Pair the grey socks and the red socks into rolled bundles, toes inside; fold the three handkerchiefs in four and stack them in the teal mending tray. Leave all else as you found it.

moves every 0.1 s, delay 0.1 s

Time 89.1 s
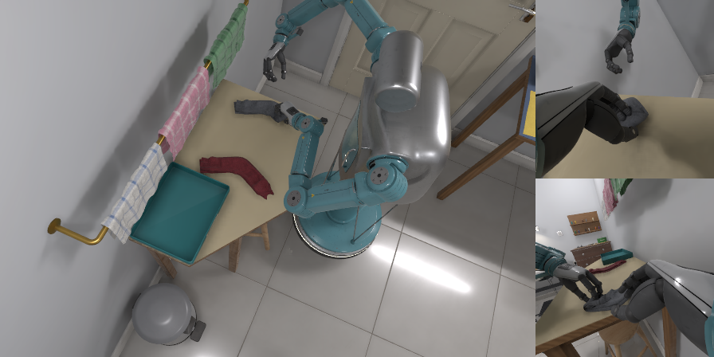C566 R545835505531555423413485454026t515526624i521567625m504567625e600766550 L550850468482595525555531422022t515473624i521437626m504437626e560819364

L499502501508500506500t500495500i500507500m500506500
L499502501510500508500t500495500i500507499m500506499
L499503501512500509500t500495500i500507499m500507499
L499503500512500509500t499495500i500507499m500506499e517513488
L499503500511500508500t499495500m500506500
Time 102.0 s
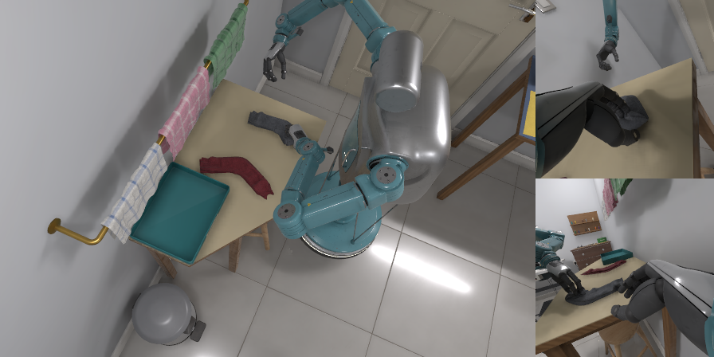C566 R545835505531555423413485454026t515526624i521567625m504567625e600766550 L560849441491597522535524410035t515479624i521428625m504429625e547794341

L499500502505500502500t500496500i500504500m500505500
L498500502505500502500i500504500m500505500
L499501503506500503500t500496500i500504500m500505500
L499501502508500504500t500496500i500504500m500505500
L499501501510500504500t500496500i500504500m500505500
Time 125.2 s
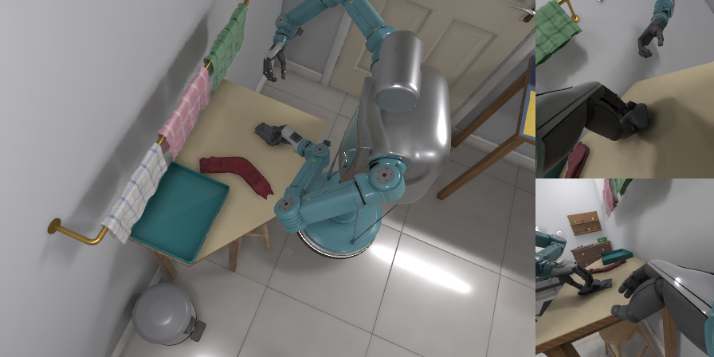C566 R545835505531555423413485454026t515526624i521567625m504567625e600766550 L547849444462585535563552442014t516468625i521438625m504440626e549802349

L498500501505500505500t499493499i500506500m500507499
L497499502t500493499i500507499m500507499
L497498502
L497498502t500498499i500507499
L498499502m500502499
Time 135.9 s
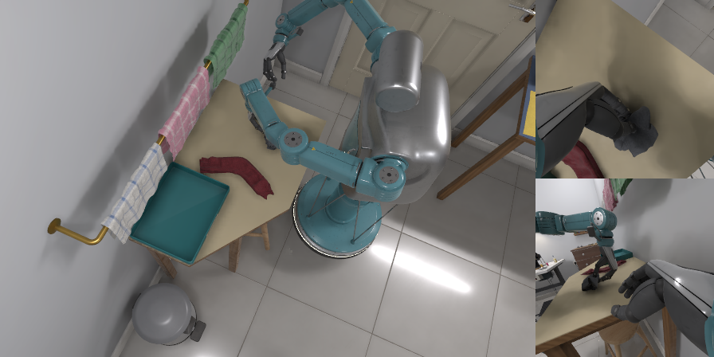C566 R545835505531555423413485454026t515526624i521567625m504567625e600766550 L535845449564564458554423465005t515466625i521446626m504445626e548783396

L498501503506501509500t500515500i500483499e492495484
L496501503506501509500t500508500i500491500
L496500502507501510500t500503500i500495500
L496501502507500512500e494503480
L496500502508500513500e495507479
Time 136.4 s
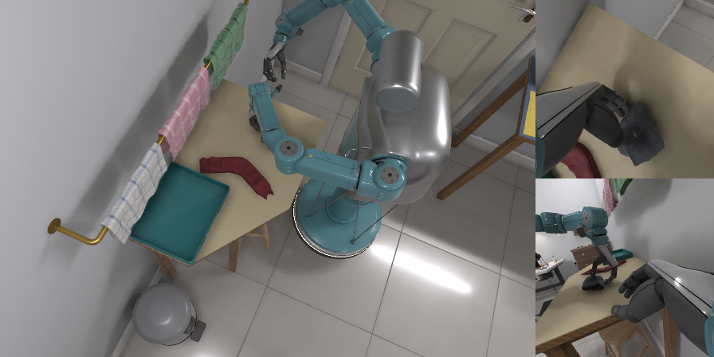C566 R545835505531555423413484454026t515526624i521567625m504567625e600766550 L533845450552578465565438456040t515481624i521426625m504426626e544781387

L496500503509501514500
L496499503510501514500
L496499502509501514500
L497499502509501514500
L498499502509501514500
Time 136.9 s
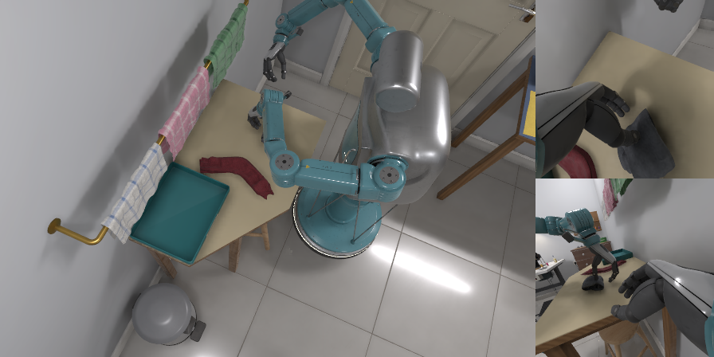C566 R545835505531555423413484454026t515526624i521567625m504567625e600766550 L530846452530593479577463447041t515481624i521425625m504425626e541782377

L499499501510500514500
L499498500510500514500
L500498500510501514500
L501498500509501513500
L501499500506501509500
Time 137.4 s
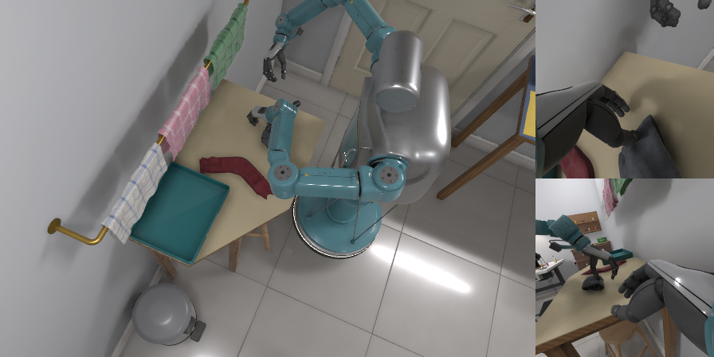C566 R545835505531555423413485454026t515526624i521567625m504567625e600766550 L528845454505600497581494442041t515481624i521425625m504425626e541784368

hold
hold
hold
hold
R493499494502500502500t500494500i500506500m500506500 L500492500e498492500
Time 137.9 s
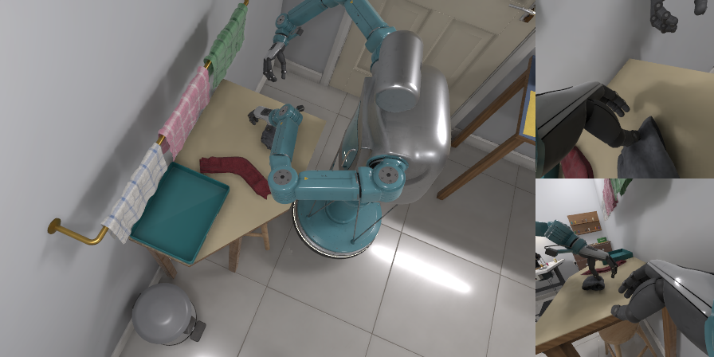C566 R545835505531555423413485454026t515526624i521567625m504567625e600766550 L528845454497600502581504442041t515481624i521425625m504425626e541786366

R485500488505501504500t500492500i500508500m500508500 L500484499
R480500483506501505500 L500483498
R477501481506501506500 L500488497
R475501478507501506500 L499490495
R474501476508501507500 L499491492
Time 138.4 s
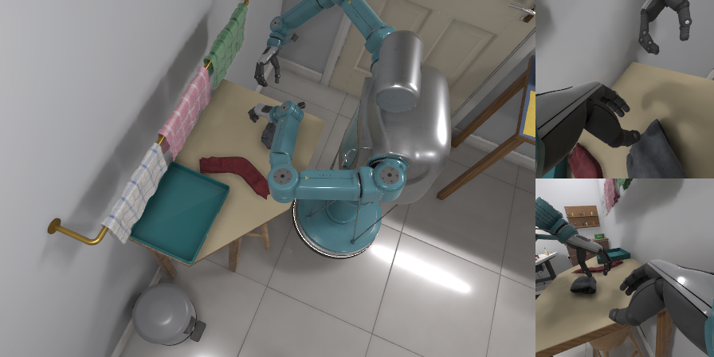C566 R535836498526564428413482453042t515519624i521575625m504575625e596764548 L528838453497600502581504442041t515481624i521425625m504425626e540782365

R473500474508501507500 L499492487
R473501472508501507500 L498493482
R474501470508501507500 L498494477
R474501468508502508500 L498495473e501493473
R475500465508502508500 L498496468e503492467
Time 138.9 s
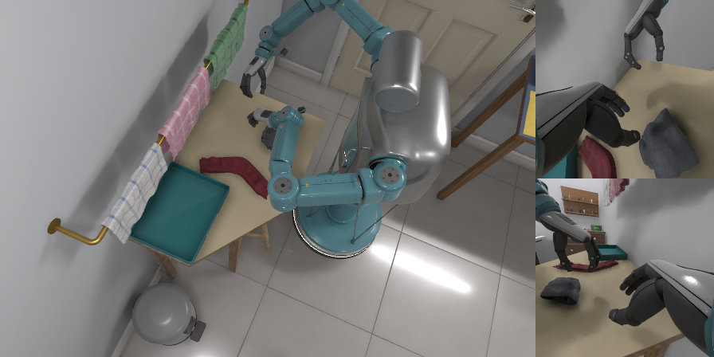C566 R521837484516577438415479452042t515518624i521575625m504575625e586763542 L527835444497600502581504442041t515481624i521425625m504425626e540780357

R476500463509501508500 L498498463500501501500e507495461
R477500461509501508500e478493477 L498500458501502501500e512497455
R480501460509501507500e477492474 L499501454501503501500e516497451
R482501459509501507500e479494474 L499502451501504501500e522496448
R485501458508502507500e481498475 L499503449502504502500e528496447
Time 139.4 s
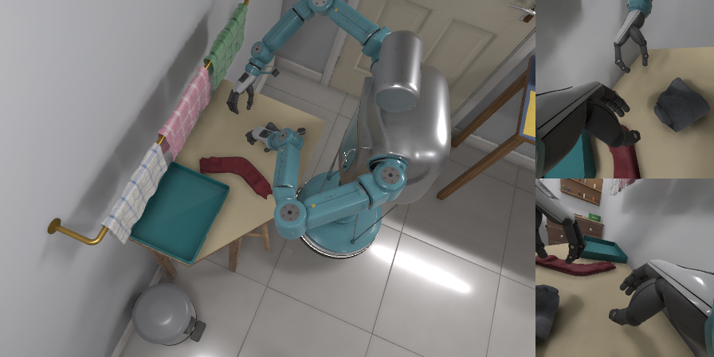C566 R508838465505587451417476449042t515518624i521575625m504575625e575760531 L526834423495600504579506439041t515481624i521425625m504425626e544777336

R488501457508502507500 L501504448502503502500e533496448
R491502456509501506500 L503506447501503501500e538495449
R494501456509501506500 L503506447501504502500e543494453
R497501456508501506500e488514478 L504506448502504502500e546493457
R501503457508501505500e489518479 L506507450502504502500
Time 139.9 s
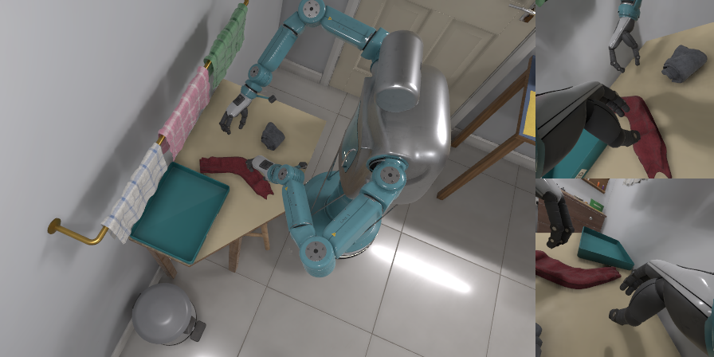C566 R502839442494594466419475447042t515518624i521575625m504575625e565761518 L526836395492599507574511434041t515481624i521425625m504425626e562775308

R503504458509500504500e489516476 L507507452502504502500
R506503459509500504500e489511472 L508506455502504502500
R510503459508500503500e490507470 L509506458502504502500
R513503461508500503500e492510471 L511506463501504502500
R515503463508500502500e493510470 L512506467501503501500
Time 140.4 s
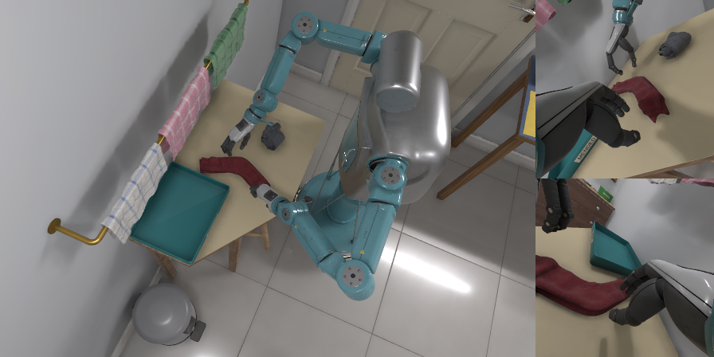C566 R504840421488597480420479444042t515518624i521575625m504575625e559767505 L530840372489599512569517429041t515481624i521425625m504425626e586771292

R517503466508500502500 L512505472501503501500
R519503467508500502500 L513505476501503502500
R522503469508499501500 L513504480501503502500
R523503472508499500500e498502470 L512503484501503501500
R523502475508499500500e500510475 L507502491
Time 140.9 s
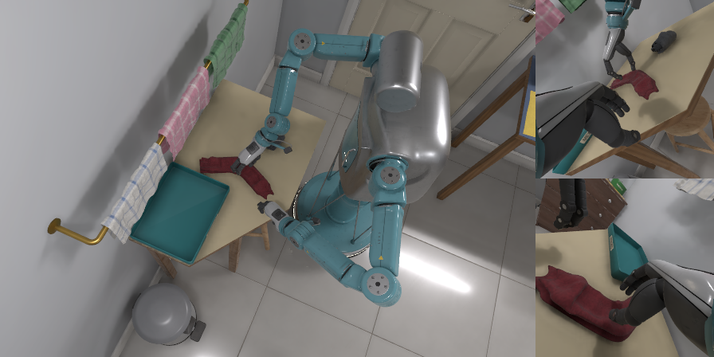C566 R514842404486599495421486441042t515518624i521575625m504575625e556769488 L536842359486598515564521426041t515481624i521425625m504425626e602769287

R523502477508499500500e502517479
R523501480508498500500e502516480 L500500500
R523501482507498500500e503514480
R522500484506498500500e503513482
R521499485506499500500e504513483
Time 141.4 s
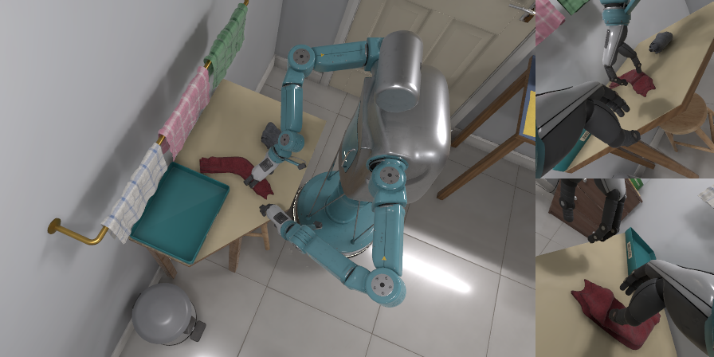C566 R525843393486599508422494437042t515518624i521575625m504575625e556776476 L537842357487598516563521425041t515481624i521425625m504425626e605769287

R520499488506499499500e505514484
R517499490505498499500e505512487
R510500494e503508493
hold
hold
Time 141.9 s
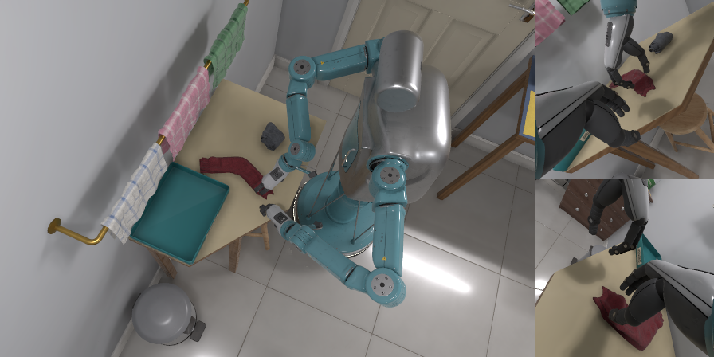C566 R533842388487598516424500435042t515518624i521575625m504575625e558782469 L537842357487598516563521425041t515481624i521425625m504425626e605768287

hold
hold
R500503500
R499507500e502511501
R499510500499500500500e504516502
R499512500498500500500e504517503
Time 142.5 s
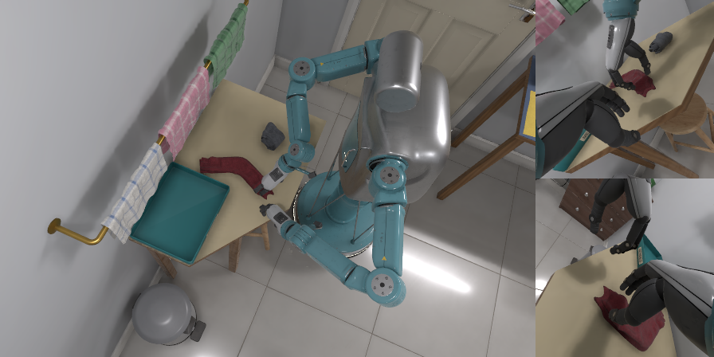C566 R533844388487598515424500435042t515518624i521575625m504575625e559784469 L537842357487598516563521425041t515481624i521425625m504425626e605769287

R499511499498500500500e504515503
R499512499e505515502
R498510500499500499500e505514502
R499509500e504512503
R500505500499500500500e502508502
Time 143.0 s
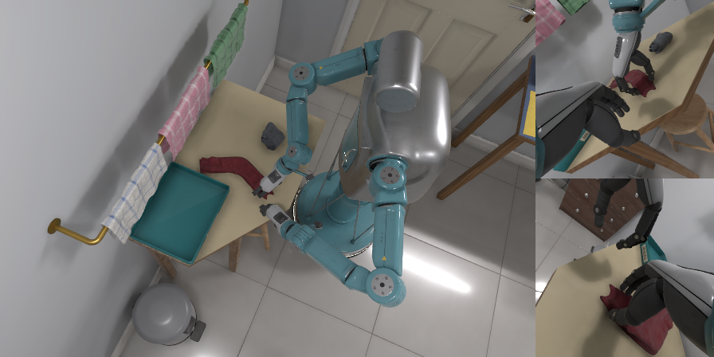C566 R532850388488598513424499435042t515518624i521575625m504575625e561792470 L537842357487598516563521425041t515481624i521425625m504425626e605768287

hold
R500500500
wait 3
Rt500506500i500495500m500495500
hold
Ri500495500
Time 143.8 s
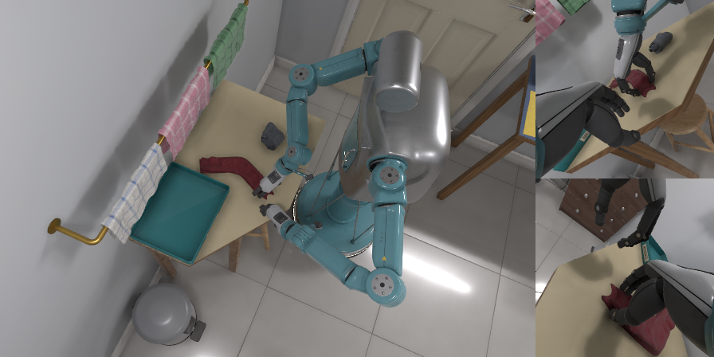C566 R532851388487598512424498435040t515519624i521574625m504574625e561794471 L537842357487598516563521425041t515481624i521425625m504425626e605769287

Rt500504500i500495500m500495500
Rt500504500i500495500
Rt500504500i500495500m500495500
Rt500504500i500495500m500495500
Rt500504500i500495500m500495500
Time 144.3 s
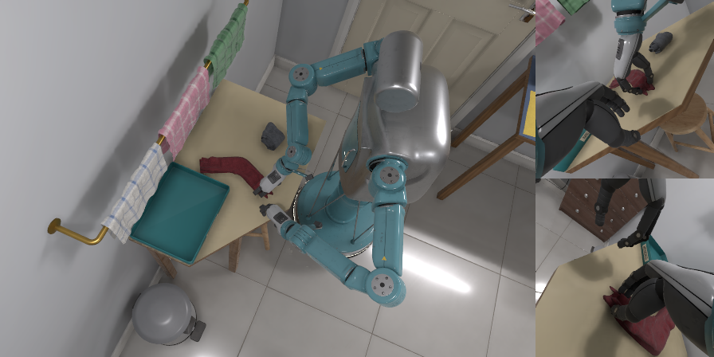C566 R532851388487598512424498435025t515527624i521566625m504567625e561794471 L537842357487598516563521425041t515481624i521425625m504425626e605769287

Rt500504500i500495500m500495500
Rt500504500i500495500m500495500
Rt500505500i500495500m500495500
Rt500505500i500494500m500495500
Rt500505500i500494500m500495500
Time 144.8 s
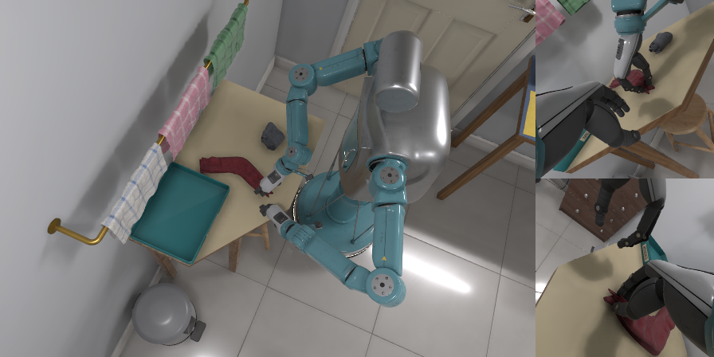C566 R532851388487598512424498435012t515532625i521559626m504559625e561794471 L537842357487598516563521425041t515481624i521425625m504425626e605769287

Rt500505500i500494500m500495500
Rt500506500i500493500m500495500
Rt499507499i500492498m500494499
Rt499508499i500492498m500494499
Rt500504499i500496499m500493499
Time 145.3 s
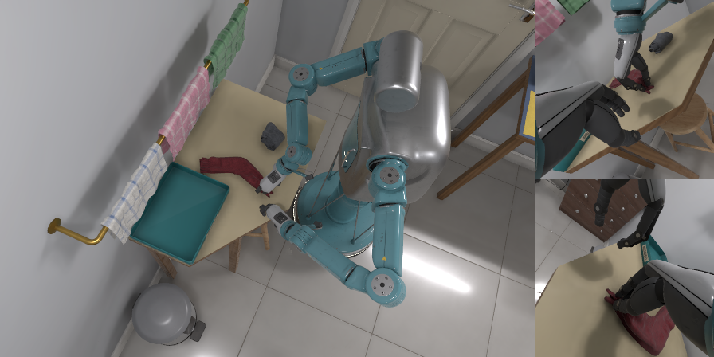C566 R532851388487598512424498435004t516535626i521553626m504554626e561794471 L537842357487598516563521425041t515481624i521425625m504425626e605769287

Rt500509498i500496499m500498499
Rt501514496i499492497m501497498
Rt501518495i499490496m501496497
Rt501519494i498489496m501494497
hold
hold
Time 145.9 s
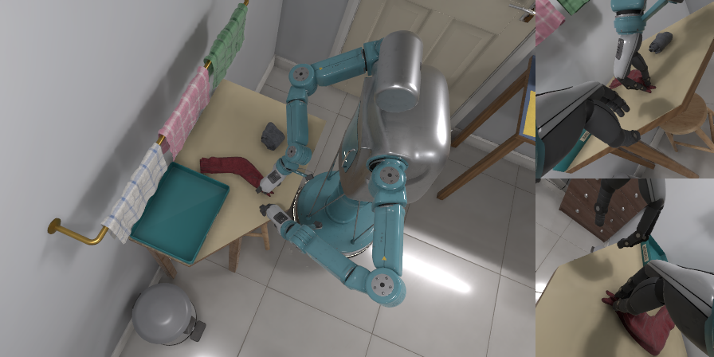C566 R532851388487598512424498435002t515535626i521551626m504552626e561794471 L537842357487598516563521425041t515481624i521425625m504425626e605769287

hold
hold
Ri500489496
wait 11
Re498494499
Re495484498
Re493476496
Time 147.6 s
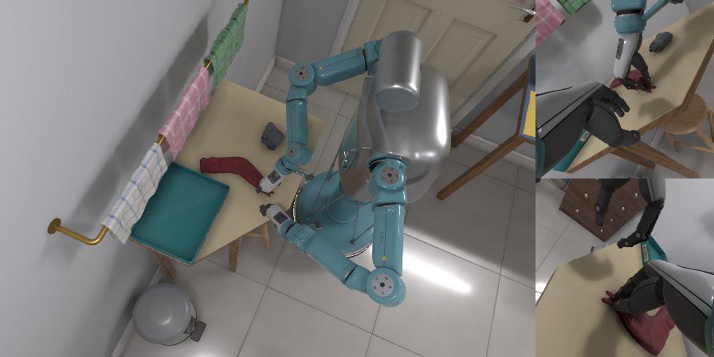C566 R532851388487598512424498435002t516535626i522551626m504552626e561793471 L537842357487598516563521425041t515481624i521425625m504425626e605769287

Re493473494
R500499500498500499500e494475497
R500495500493500496500e495483507
R500491500489499494500e496493518
R500490501487500493500
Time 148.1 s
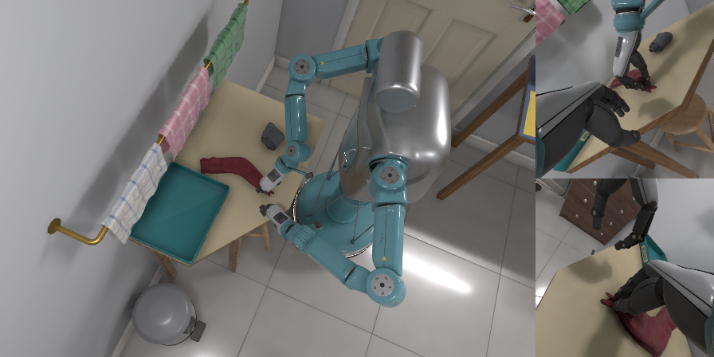C566 R533850387491599506424497435002t515535626i522550626m504552626e558781470 L537842357487598516563521425041t515481624i521425625m504425626e605768287

R500490501487500492500
R500490501487500492500
R499491502486500493500
R498493504485501492500
R496493505485501491500
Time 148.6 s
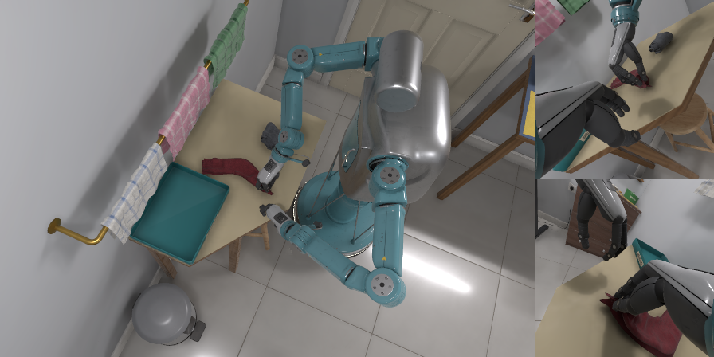C566 R533844387503598481423491437002t515535626i522550626m504552626e557783482 L537842357487598516563521425041t515481624i521425625m504425626e605768287

R496494506485501491500
R495495506485501492500
R495497507485501491500
R494498507484502490500
R493499508485502490500
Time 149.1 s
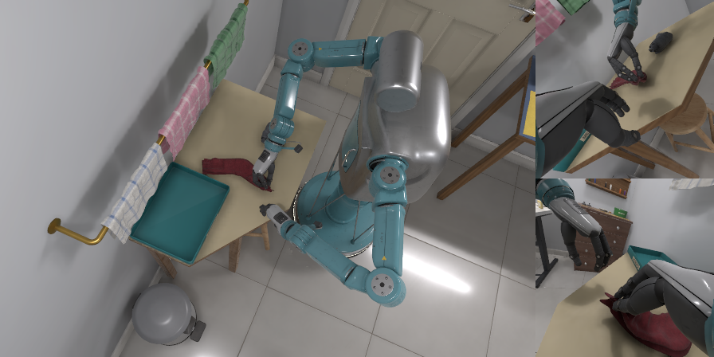C566 R531841389517588455420486442002t515535626i522550626m504552626e560789494 L537842357487598516563521425041t515481624i521425625m504425626e605768287

R493501509485501490500
R493503509485501490500
R494504508486501490500
R492505509487502491500e487461487
R489504510488503491500
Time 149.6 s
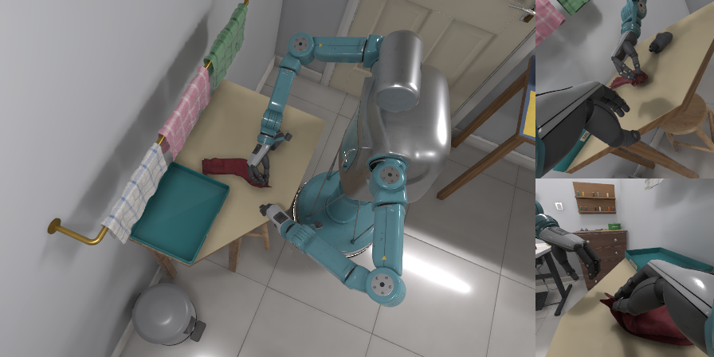C566 R528842393530568433416485448002t515535626i522550626m504552626e560786499 L537842357487598516563521425041t515481624i521425625m504425626e605768287

R491505510488502491500
R493507509489502491500e500506495
R494509508489501492500e503517500
R494509508489501492500e504521500
R493509508490501492500e505521500
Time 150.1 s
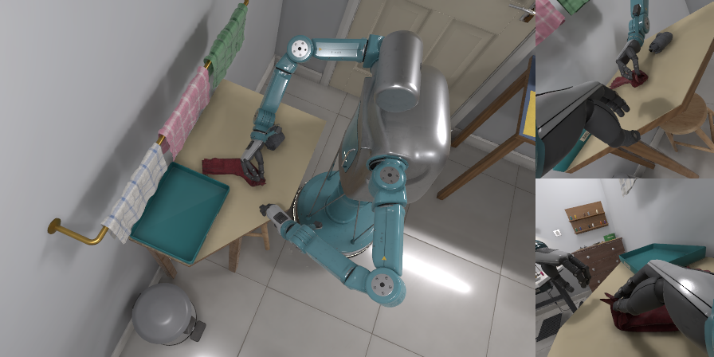C566 R524844397536548420412488453002t515535626i522550626m504552626e558781494 L537842357487598516563521425041t515481624i521425625m504425626e605769287

R494508507492501493500e505519500
R497505504495501496500e504512500
hold
hold
hold
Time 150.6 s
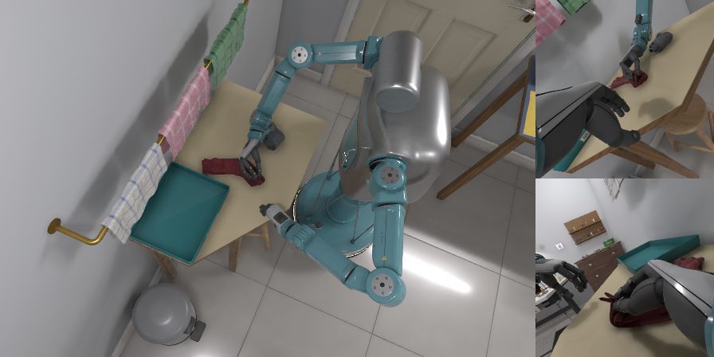C566 R523846400538536415411490456002t515535626i522550626m504552626e560788494 L537842357487598516563521425041t515481624i521425625m504425626e605768287

R499498501 L497499504
R499497502 L494498509
R497496504501499500500e500498504 L493497513
R495496505502498500500e500497504 L494498515501500501500
R494496507502498500500 L494498519
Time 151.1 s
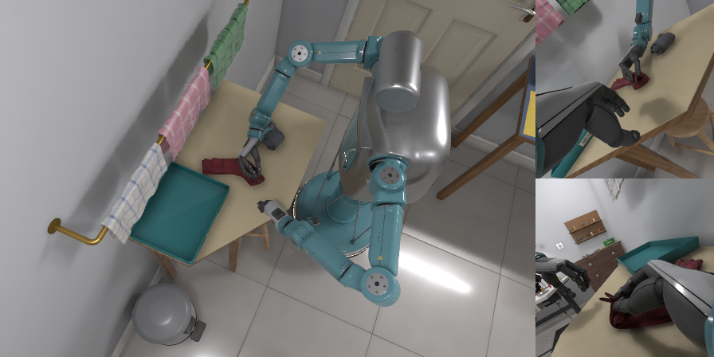C566 R522845401539537416411491455002t515535626i522550626m504552626e560787494 L535841361487598516563521425041t515481624i521425625m504425626e601769288

R494497508502498500500 L495499521
R493499508501498501500 L495500524
R495501507501498501500e500501500 L496501526
R497503505 L496502528
R498503503 L496502528501500501500
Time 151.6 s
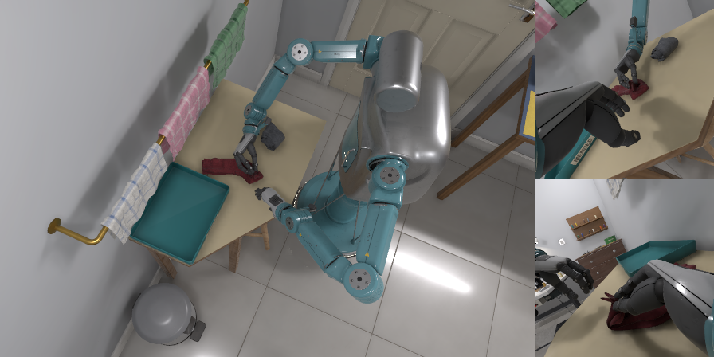C566 R519845405542540418413491452002t515535626i522550626m504552626e559785495 L533841373486598516563522426041t515481624i521425625m504425626e591771290

L497504527
L497506526
L496507525
L495508523501500501500e478510513
L495509519
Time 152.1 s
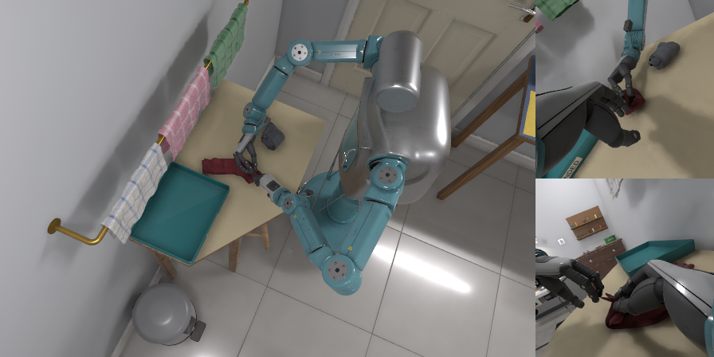C566 R519845405542540418413491451002t515535626i522550626m504552626e559786495 L531844387485597517563523426041t515481624i521425625m504425626e578776296

L495510516
L494510512
L495508510
L497505505
L499502503
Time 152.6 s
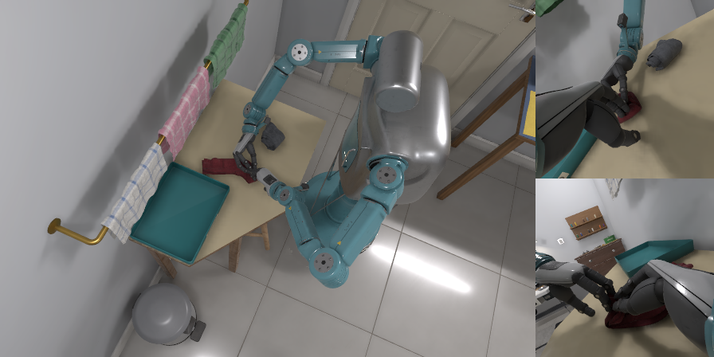C566 R519846406541540418413491452002t515534626i522549625m504552626e559786495 L528849394484597518563524426039t515481624i521426625m504428625e570781302

hold
Lm500497500
Lm500496500
hold
Rt502516495i498494498m500496498 Lm500495501
Rt501507497i500506501m500504499 L500501501499500499500m500494501
R501500498t501496498i501514500m500512499 L499501501
R500500499t501492498i501517501 L499500502499501499500m500494501
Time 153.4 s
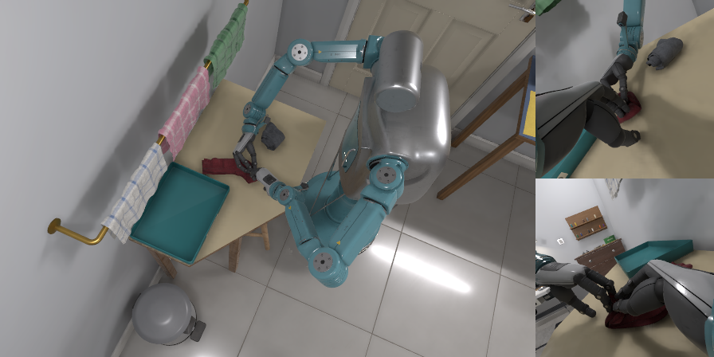C566 R518846406541540418413491452003t514534626i521550625m504554626e559786495 L528849394484597518563524426039t515481624i521426625m504427625e570782302

R500499499t501490499i501518500m500513500 L500500502498501498500
R498498501t500493500i500519500m500507500 L500500502m501495501
R496496504t500497500i499516499 Lm501495501
R492495508i499504499e500499504 L500501500m500501500
R491493511t500501500i500497501e501498507 Lm500503500
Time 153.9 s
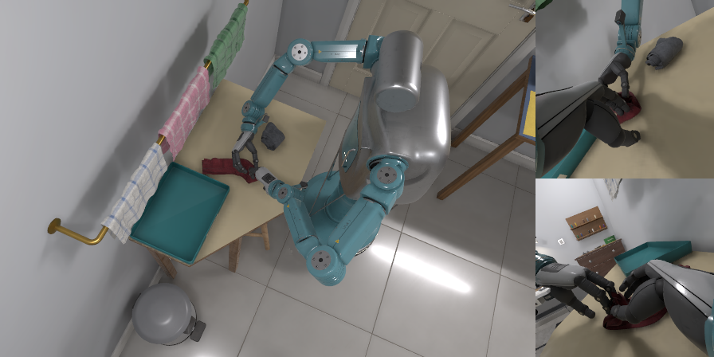C566 R517845407542540418413491451030t515525624i521573624m504568625e559786495 L528849395486598516563521426042t515481624i521426625m504422626e568781303

R491491513501500501500t500505500i500500501m500499500e500494509 Lm500504499
R492488516502500502500t501509499i500498500m500498499
R493487520502501502500t500499500i500497500m499500500 L500500500m500501500
R495487526502501502500t500497500m500501500
R496487532502501503500
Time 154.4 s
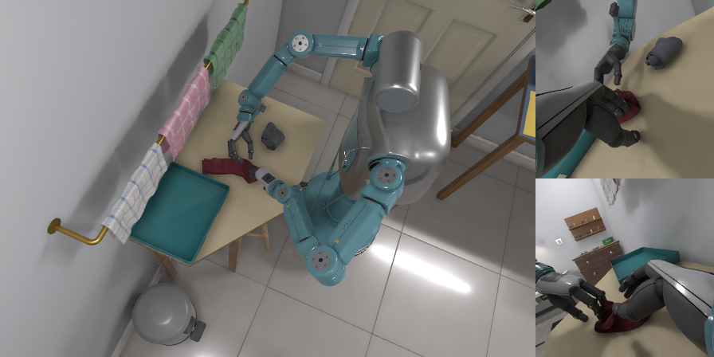C566 R513839416540543419413490452024t515529624i521569625m504567625e559781500 L528849395486598516563521426041t515481624i521426625m504425625e568781304

R498488536503500503500
R500489539503500503500
R502490542502501502500
R504491544502501502500
R506493543502500503500
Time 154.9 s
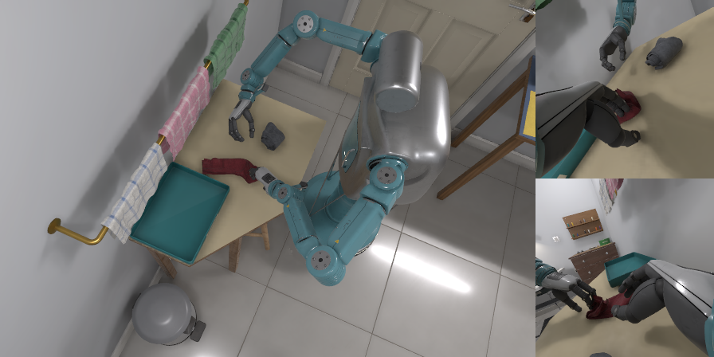C566 R513834436536548420412488453027t515526624i521567625m504568625e563773514 L528849395486598516563521426041t515481624i521426625m504425626e568781304

R507495541503500503500
R507497538503501503500
R507498535502501502500
R508500531502500502500
R508501526502500502500
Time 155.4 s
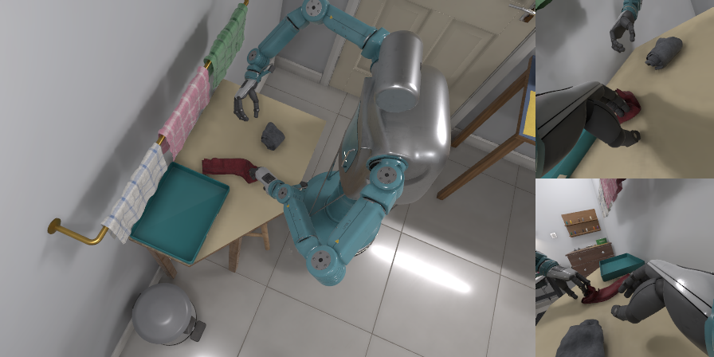C566 R517832457532554422412486454027t515526624i521567625m504568625e571767527 L528849395486598516563521426041t515481624i521426625m504425626e568781304

R506502518
R503501508
hold
hold
R500500500 L498495502498500498500
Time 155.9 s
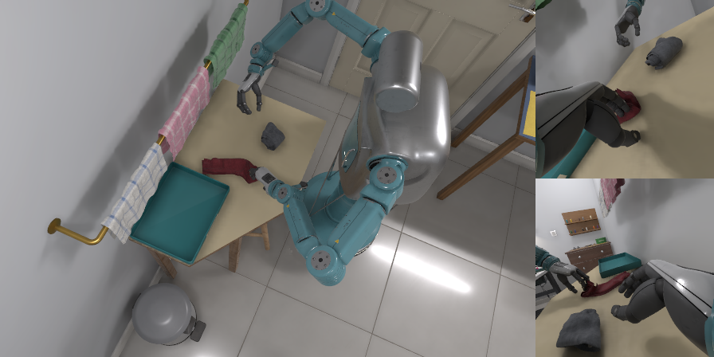C566 R519832463531555423413485454027t515526624i521567625m504568625e575766532 L528849395486598516563521426041t515481624i521426625m504425626e568781304

L496490504497500497500
L495491505497500498500
L495496506498500498500
L494498506498500498500
L494499507
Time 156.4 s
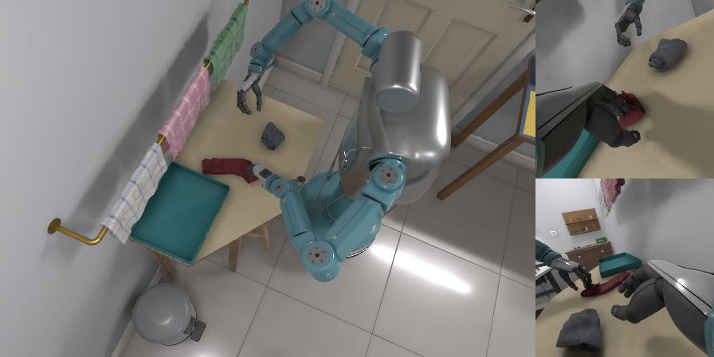C566 R519832463532555423413485454027t515526624i521567625m504568625e575766532 L526846397490599512564516425041t515481624i521426625m504425626e565778306

L494502506
L495504504501500501500
L496506503
L496506503502500502500
hold
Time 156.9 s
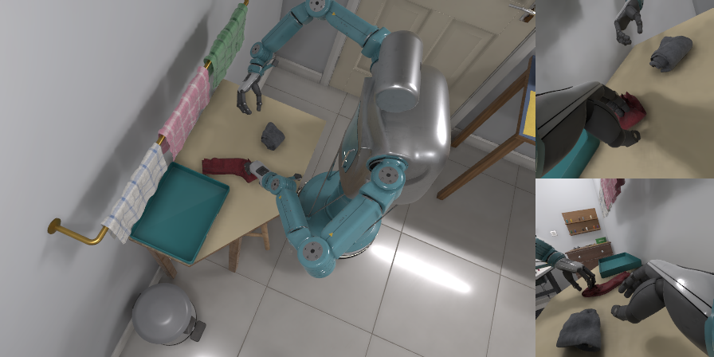C566 R519832463532555423413485454027t515526624i521567625m504568625e575766532 L523848400490599512564516425041t515481624i521426625m504425626e562779309

hold
L500500501
hold
L500500500
hold
L500501500502500501500t500495500i500504500m500505500
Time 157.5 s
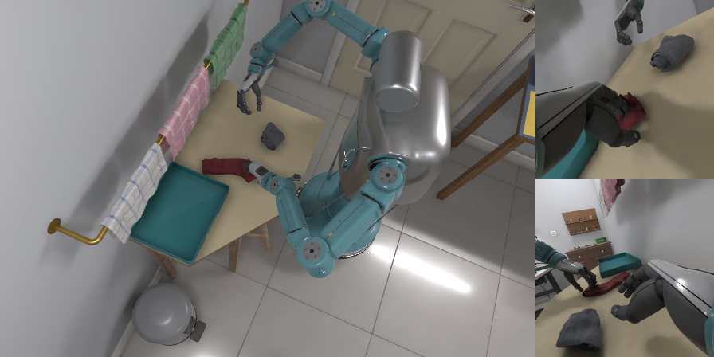C566 R519832463532555423413485454027t515526624i521567625m504568625e575766532 L523849400489598513564517425041t515481624i521426625m504425626e562781309

L500503501504500504500
L500504501505500505500i500504500m500506500
L499502501505500504500t500496500i500504500m500506500
L498501501504500503500t500496500i500504500m500506500
L498500502504500504500t500496500i500504500m500506500
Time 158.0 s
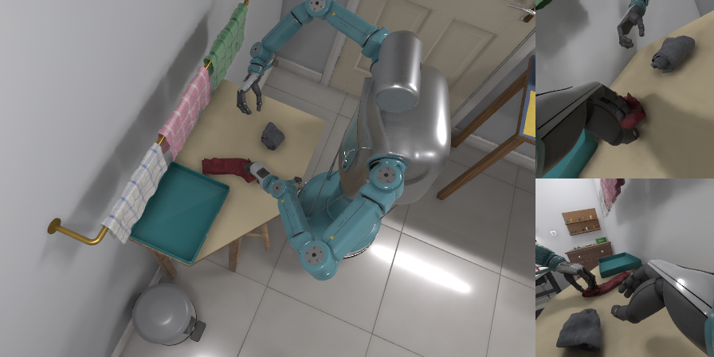C566 R519832463532555423413485454027t515526624i521567625m504568625e575766532 L522850401483597520563526426030t515476624i521430625m504432626e565784308

L498500502505500504500t500496500i500504500m500506500
L498501502505500505500t500496500i500504500m500506500
L498501501506500506500t500496500i500504500m500506499
L499501501508500507500t500496500i500504500m500506499
L499501501510500508500t500496500i500504500m500506500
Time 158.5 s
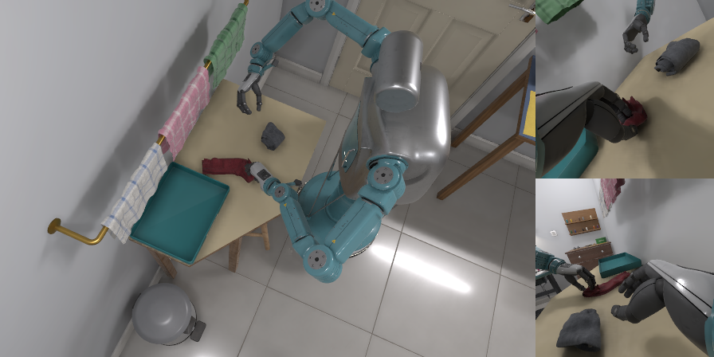C566 R519832463532555423413485454027t515526624i521567625m504568625e575766532 L521850402476593528560537429017t515471624i521437625m504441626e569790306

L499501502512500511500t500495500i500504500
L500501501512500511500t500495500i500504500m500505500
L500501500509500508500t499495500i500505500m500506500
L498500501t499495500i500505500m500506500e511512502
L497499503t500494500i500505500m500506499e500502502
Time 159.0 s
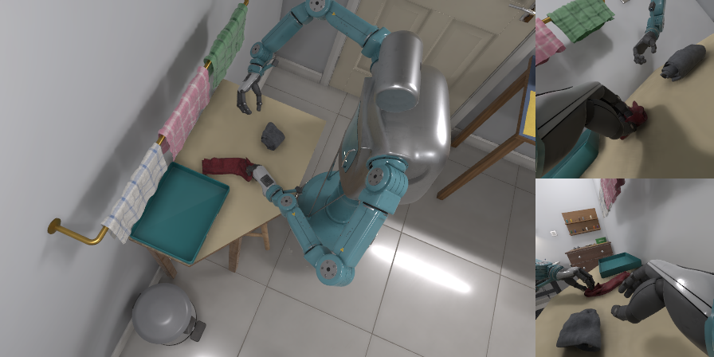C566 R519832463532555423413485454027t515526624i521567625m504568625e575766532 L520849403462581545552559438005t516465625i521443625m504448626e581803305

L498498503t500493500i500506500e497499501
Lt500497499i500506500e498500500
Li500508498
Lt500490497i500505498m501505498
Lt501484496i499505498m501505498
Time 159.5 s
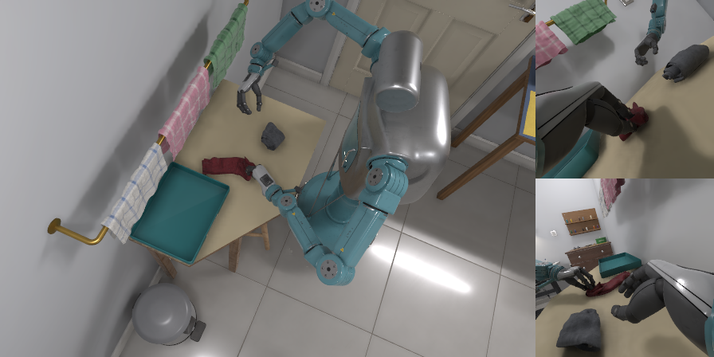C566 R519832463532555423413485454027t515526624i521567625m504568625e575766532 L520849404462580546552560439001t515466626i521449626m504451626e581804305

Lt501480494i499506497m501506497
Lm500506497
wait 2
Li499507497
hold
L499499500
L499495501497500497500
